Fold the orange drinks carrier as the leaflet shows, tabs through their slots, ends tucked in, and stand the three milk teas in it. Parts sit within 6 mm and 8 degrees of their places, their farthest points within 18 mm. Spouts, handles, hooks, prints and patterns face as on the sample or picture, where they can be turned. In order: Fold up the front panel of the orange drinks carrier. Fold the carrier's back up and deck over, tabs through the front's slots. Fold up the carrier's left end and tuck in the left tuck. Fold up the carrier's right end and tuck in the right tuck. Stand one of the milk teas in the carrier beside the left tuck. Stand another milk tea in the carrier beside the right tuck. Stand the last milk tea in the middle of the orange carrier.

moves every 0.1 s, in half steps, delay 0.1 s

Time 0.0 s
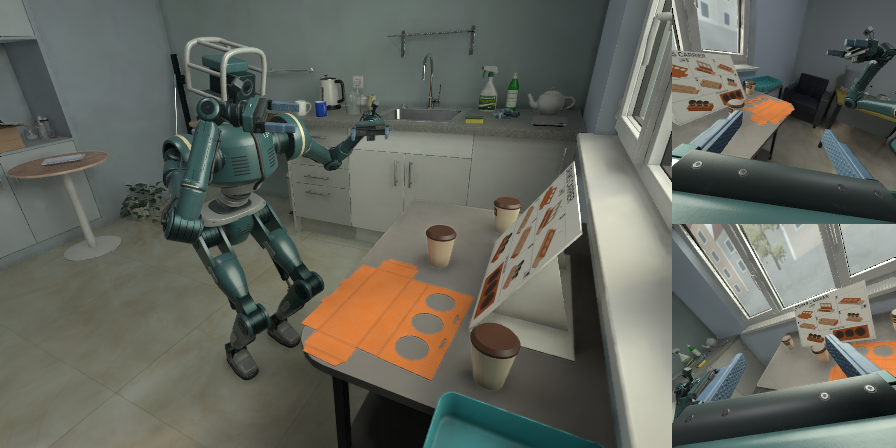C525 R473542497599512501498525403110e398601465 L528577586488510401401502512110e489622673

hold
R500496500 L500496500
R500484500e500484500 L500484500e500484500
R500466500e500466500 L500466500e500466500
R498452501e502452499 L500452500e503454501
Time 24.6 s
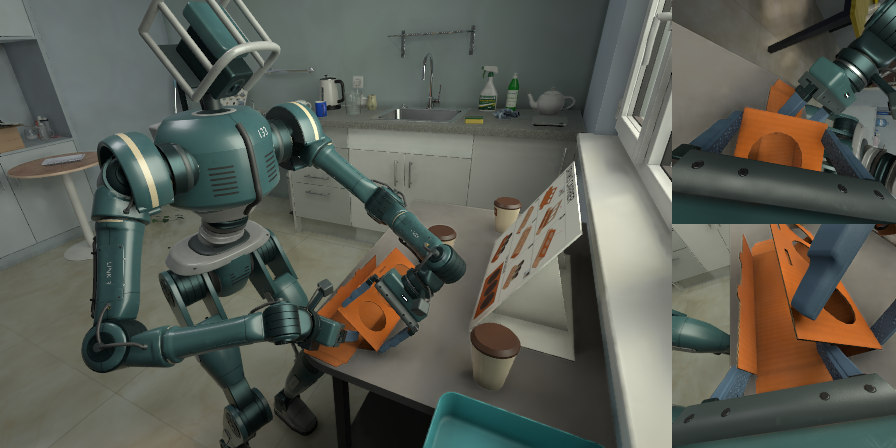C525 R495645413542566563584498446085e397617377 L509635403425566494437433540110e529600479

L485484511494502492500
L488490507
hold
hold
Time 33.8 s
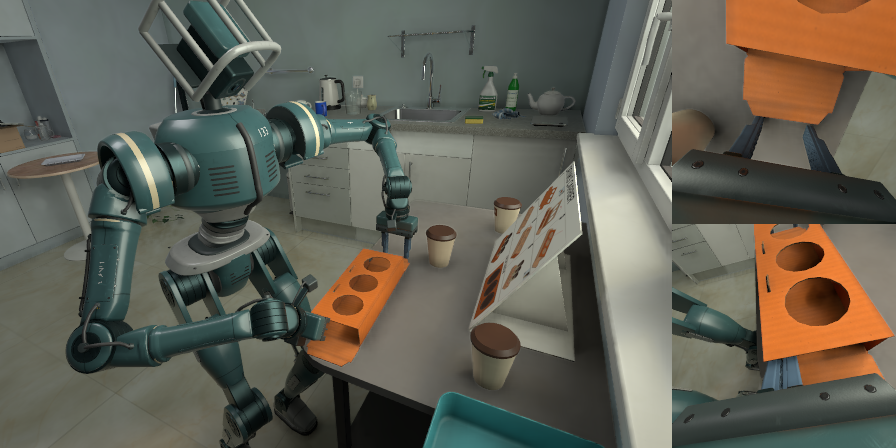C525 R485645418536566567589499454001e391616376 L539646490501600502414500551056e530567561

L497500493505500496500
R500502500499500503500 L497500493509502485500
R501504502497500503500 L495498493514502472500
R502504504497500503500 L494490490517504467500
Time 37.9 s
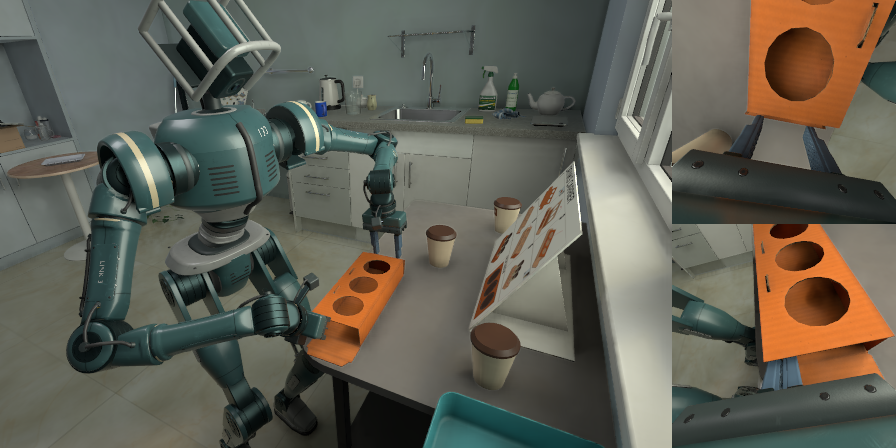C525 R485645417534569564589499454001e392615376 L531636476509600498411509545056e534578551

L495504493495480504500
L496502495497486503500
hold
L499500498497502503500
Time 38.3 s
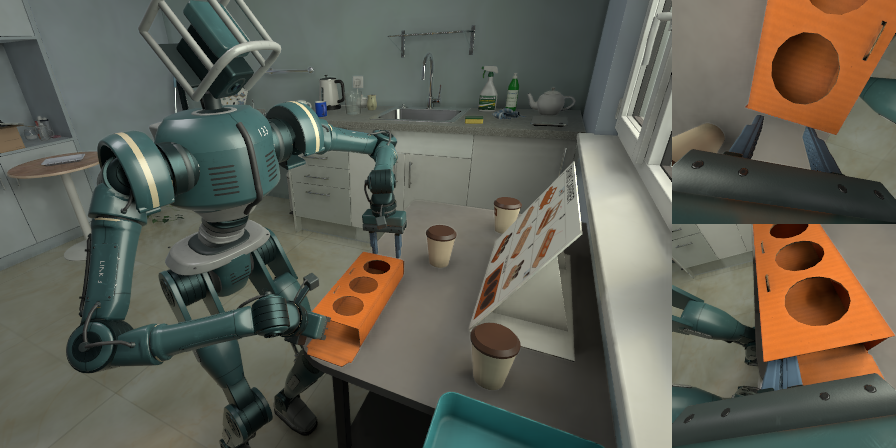C525 R485645417534569564589499454001e392615376 L531636476508600498408508538056e534578552

L503496503497508503500
L503496503499508503500
hold
hold
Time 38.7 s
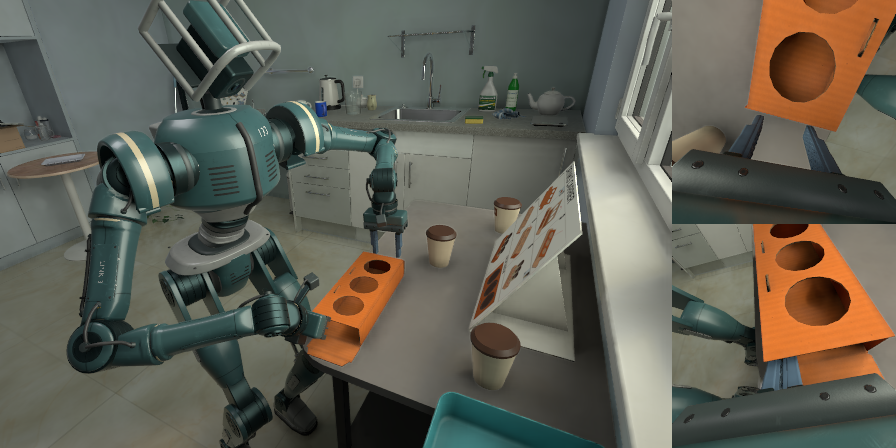C525 R486645418534569564589499454001e392615376 L531636476506600497410506542056e534576553

hold
hold
hold
L502502504
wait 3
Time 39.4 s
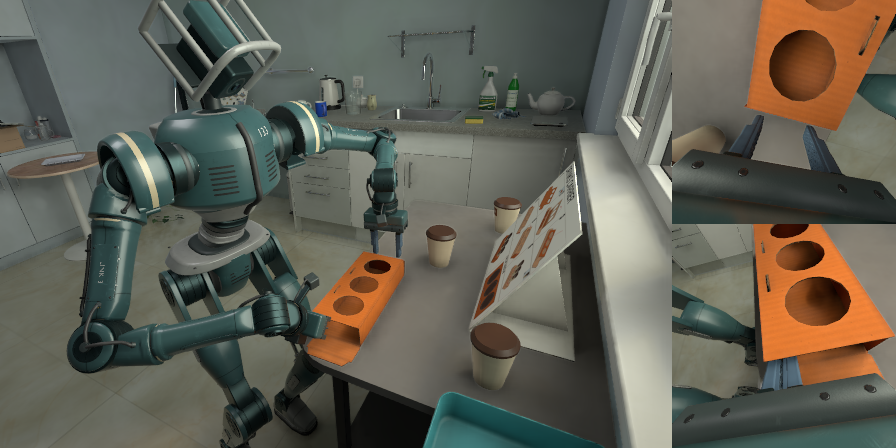C525 R486645418534569564589499454001e392615376 L531636477506600497410507542056e534576553

L500492500496502506488
R499504503502500504523 L501486497489502511500
L503484475481504512500
L502488449475504513500
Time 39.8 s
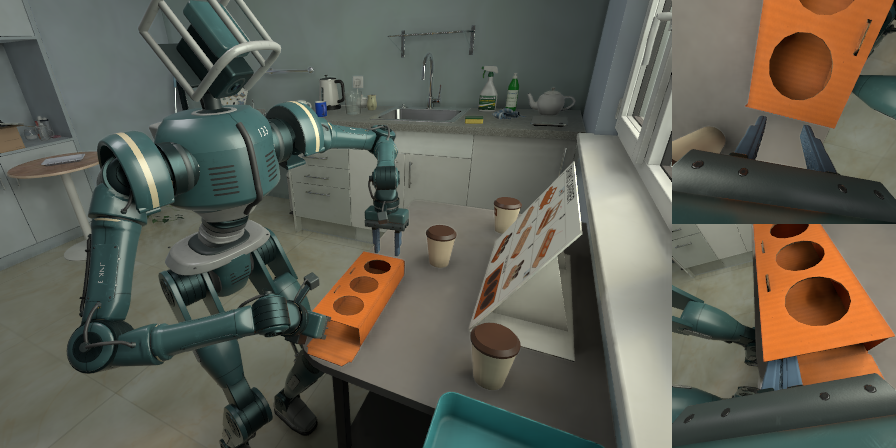C525 R485645418534569564589499454005e392615376 L532634476501600492410504543044e533572555

L504492427471504512500
R499502498 L504496418468504511500
R496498491 L504500422472502510500
R492492482500500500532 L505508435475502508500
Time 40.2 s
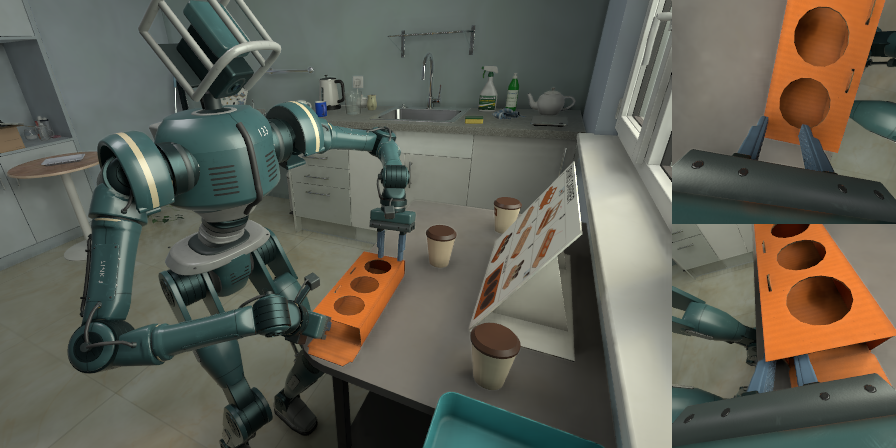C525 R485645418533569565589500454024e392615375 L532632461492596472411506545044e534578551

R488484472 L503522460
R485480465498500501500 L500534485494500502500
R492486464487498505500 L499534498
R497494467477498512500 L501526502
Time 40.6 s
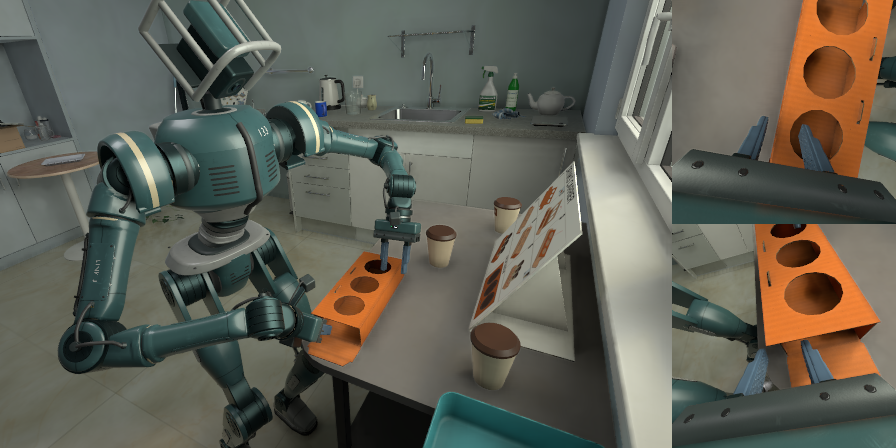C525 R483642412533570564589500454055e390612372 L533637454489593464411507545044e534582549

R502500469471496514500 L500514500
R504500468469496515500 L500504500499500498472
R504500468468498516500
R504500468468498516500 L501500502500500500500
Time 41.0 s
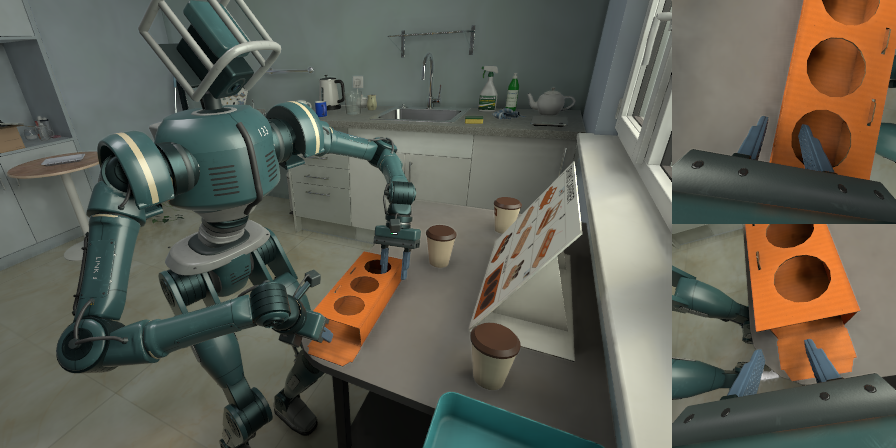C525 R483642405524584548590500456056e397608368 L533640454489592463411508545039e534583549

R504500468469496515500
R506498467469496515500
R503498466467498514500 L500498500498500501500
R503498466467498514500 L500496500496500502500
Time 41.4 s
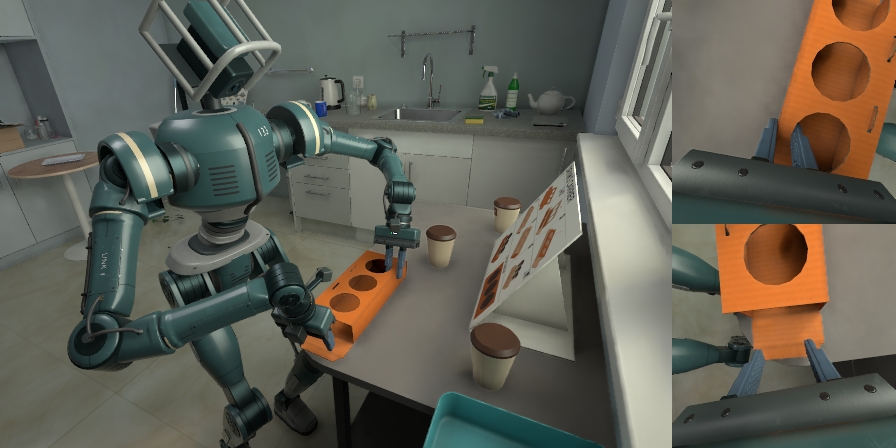C525 R484641398513595528591500458056e406604365 L533640454489592463411507545019e534583549

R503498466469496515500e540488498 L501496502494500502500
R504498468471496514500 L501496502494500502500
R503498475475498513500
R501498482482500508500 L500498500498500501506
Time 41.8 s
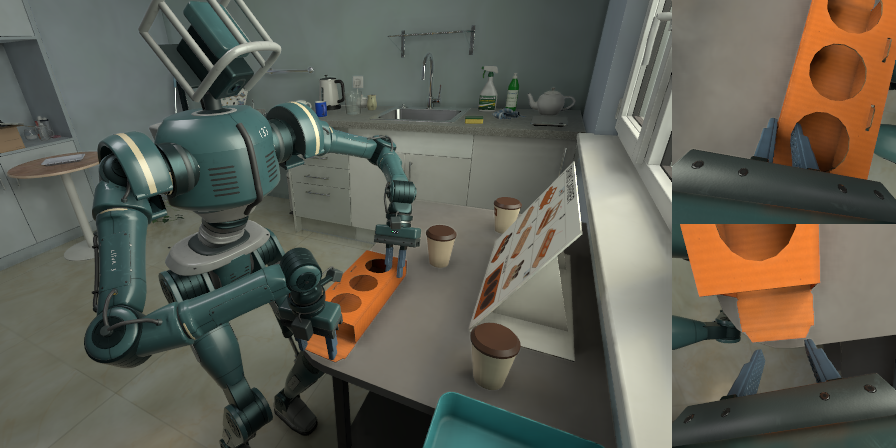C525 R485641391503600506591500459056e414601365 L533639455488591460411508545020e533581551

R500498489491500504500
R500500496
hold
hold
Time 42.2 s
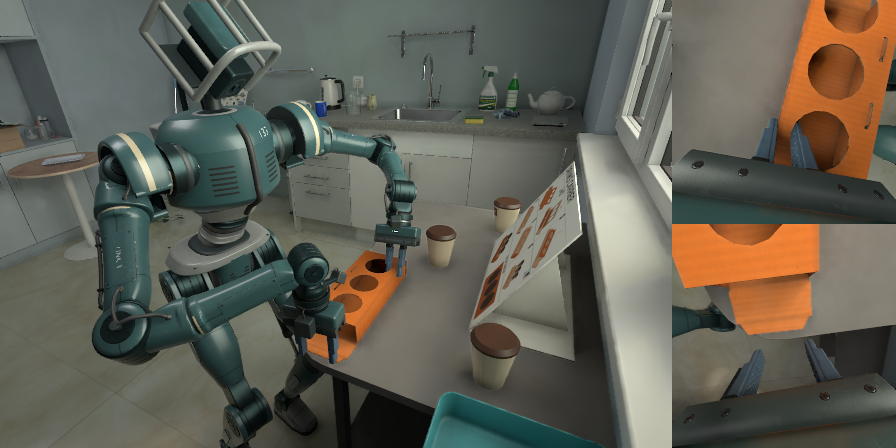C525 R485641389500600500591500459056e415600365 L533639455488591460411508545019e533581551

hold
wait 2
R494518507500504500500
R488534514500510500500
R490538513
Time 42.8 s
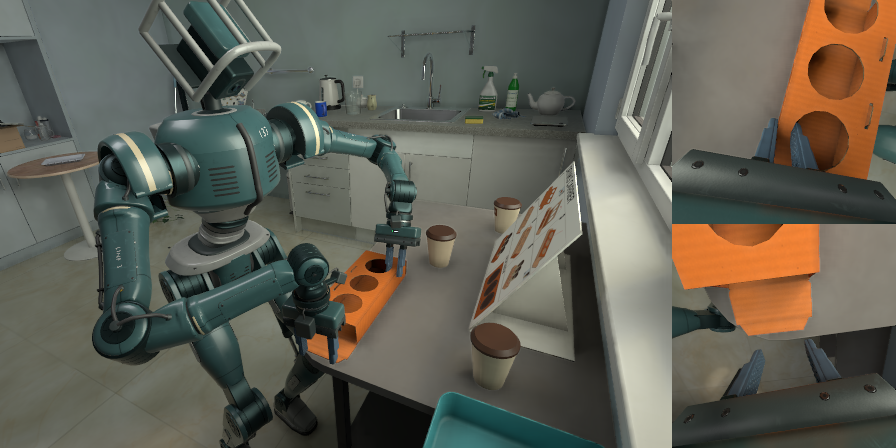C525 R484643390500600500590500457056e414602366 L533639455488591460411508545019e533581551

R497530508498504501500
R500518506
R503508507497502503500
R504508509497500503500
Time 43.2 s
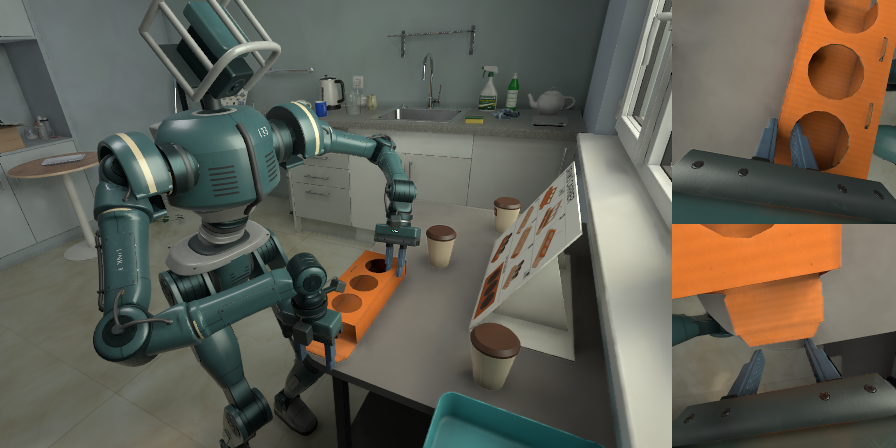C525 R483647391501600499589499454056e414603367 L533639455488591460411508545019e533581551

R505506511494498502500
R505500513483496501500 L500502500504500498500
R505490513471496499500e535478496 L499504498506500498504
R509482516466496497500e544464492 L499506498507500497500
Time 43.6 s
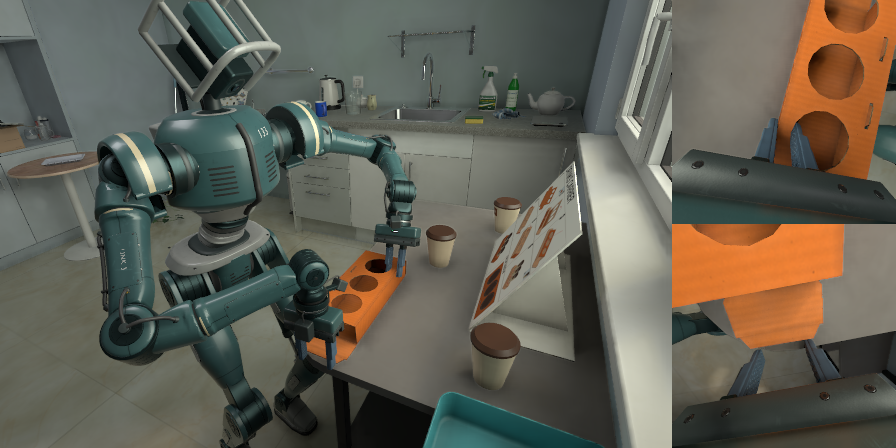C525 R483647392499599484589494455056e418601367 L533639454489592462411508545019e534582550

R512474519465494495500e552460495 L499508498506500498500
R515476524467492494500e555462503
R514488522470488495500e555466507
R512498523472486496500e552468511
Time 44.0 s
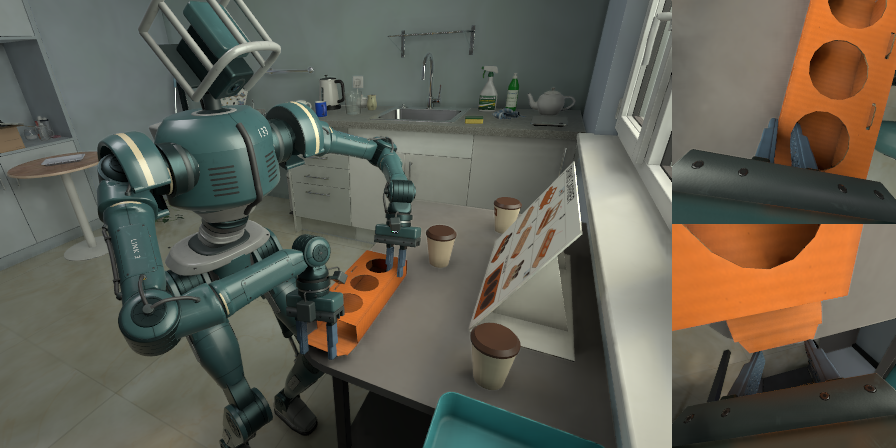C525 R485643395503592460591481462056e429593367 L533639454490593464411508545018e534583549

R506502508473490498500e543470510 L497508499501500502500
R506504508488494497500e526478506
R508508508502498495500e507486497 L497508499
R505508507514502487500e489486483
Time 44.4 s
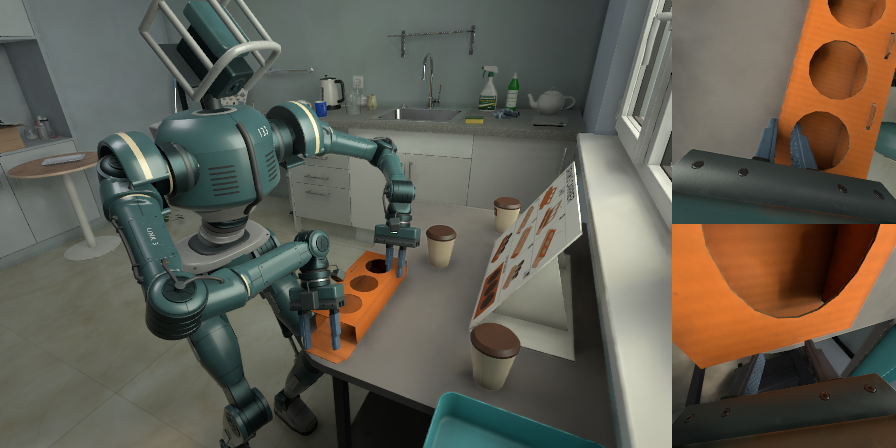C525 R486643396506586450592475469057e435589368 L533639454490593464411508545018e534583549

R505508507521506483500e474492479
R505508507518506486500
hold
hold
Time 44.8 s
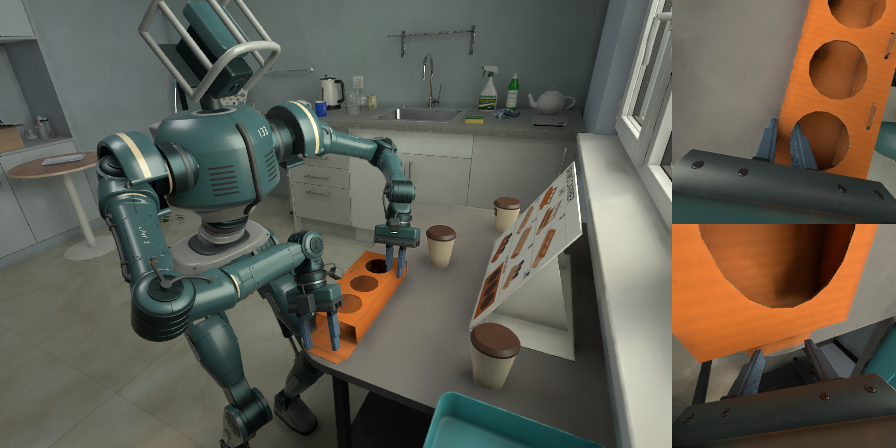C525 R486644396511590457589472464056e431587365 L533639454490593464411508545018e534583549

R505508507505500496500
hold
hold
hold
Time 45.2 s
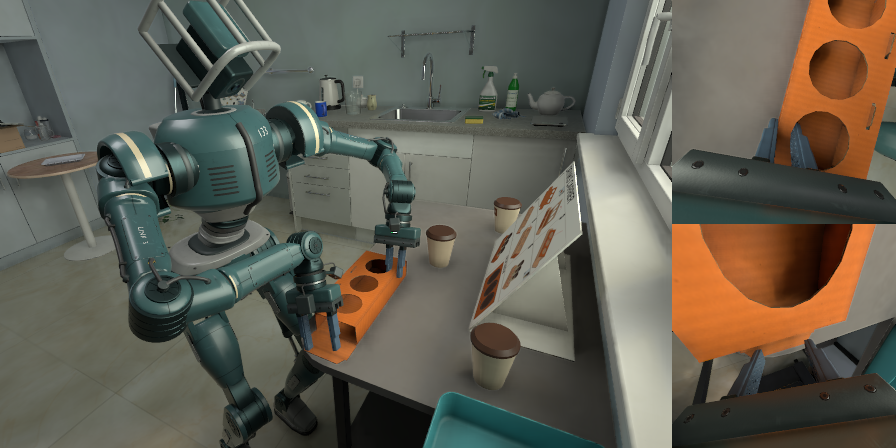C525 R486644396512590458589472464056e431587364 L533639454490593464411508545018e534583549

R501500502508502499500
R497494497515502500500
R490486487521500504500
R486482478525500507500 L497508497
